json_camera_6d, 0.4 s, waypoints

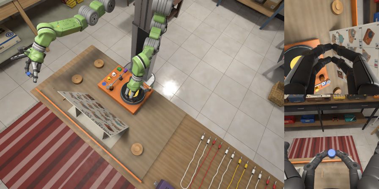R -638 -122 841, -58 79 20, -77 -61 21, 126, tips 18 -98 131, 18 104 128, -18 17 149, -18 -17 150. L -59 26 916, -22 74 64, -68 35 -64, 0, tips 19 7 146, 18 -6 146, -18 -7 146, -18 6 146. Base. Camera 1114, 10 -43 -90
{"right": {"position": [-0.638, -0.122, 0.841], "rotation": [-0.287, 0.037, -0.957, -0.766, -0.609, 0.206], "gripper": 0.126, "thumb": [0.018, -0.098, 0.131], "index": [0.018, 0.104, 0.128], "middle": [-0.018, 0.017, 0.149], "ring": [-0.018, -0.017, 0.150]}, "left": {"position": [-0.059, 0.026, 0.916], "rotation": [0.702, 0.570, -0.426, -0.678, 0.354, -0.644], "gripper": 0.000, "thumb": [0.019, 0.007, 0.146], "index": [0.018, -0.006, 0.146], "middle": [-0.018, -0.007, 0.146], "ring": [-0.018, 0.006, 0.146]}, "base": [0.000, 0.000, 0.000]}

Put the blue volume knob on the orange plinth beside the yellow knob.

{"right": {"position": [-0.638, -0.121, 0.840], "rotation": [-0.288, 0.036, -0.957, -0.766, -0.608, 0.208], "gripper": 0.126, "thumb": [0.018, -0.098, 0.131], "index": [0.018, 0.104, 0.127], "middle": [-0.018, 0.007, 0.147], "ring": [-0.018, -0.007, 0.147]}, "left": {"position": [-0.058, 0.026, 0.916], "rotation": [0.702, 0.569, -0.428, -0.679, 0.355, -0.643], "gripper": 0.000, "thumb": [0.019, 0.005, 0.145], "index": [0.018, -0.003, 0.145], "middle": [-0.018, -0.002, 0.144], "ring": [-0.018, 0.003, 0.144]}, "base": [-0.017, 0.054, 0.140]}
